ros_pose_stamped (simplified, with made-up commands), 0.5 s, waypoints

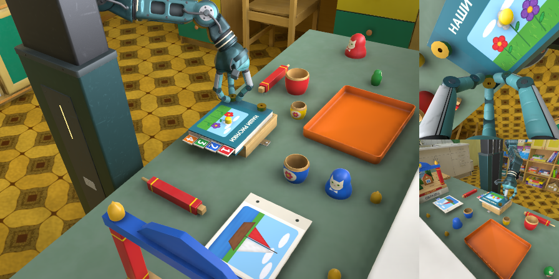R 217 -220 73, -1 0 -100, -18 98 1, 19, tips 0 -18 151, 15 9 150, -16 9 150. Base. Camera -545 -761 670, 60 50 -63, 60 -80 -7
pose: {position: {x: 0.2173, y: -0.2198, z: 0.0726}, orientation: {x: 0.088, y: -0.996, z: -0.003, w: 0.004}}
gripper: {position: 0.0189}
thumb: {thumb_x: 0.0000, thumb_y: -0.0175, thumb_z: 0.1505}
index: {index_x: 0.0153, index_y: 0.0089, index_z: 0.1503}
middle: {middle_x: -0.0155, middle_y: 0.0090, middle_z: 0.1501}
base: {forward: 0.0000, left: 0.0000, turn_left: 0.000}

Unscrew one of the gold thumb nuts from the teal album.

pose: {position: {x: 0.2174, y: -0.2199, z: 0.0731}, orientation: {x: 0.048, y: -0.999, z: -0.003, w: 0.004}}
gripper: {position: 0.0233}
thumb: {thumb_x: 0.0000, thumb_y: -0.0202, thumb_z: 0.1502}
index: {index_x: 0.0175, index_y: 0.0105, index_z: 0.1503}
middle: {middle_x: -0.0177, middle_y: 0.0106, middle_z: 0.1501}
base: {forward: -0.0001, left: 0.0000, turn_left: 0.000}
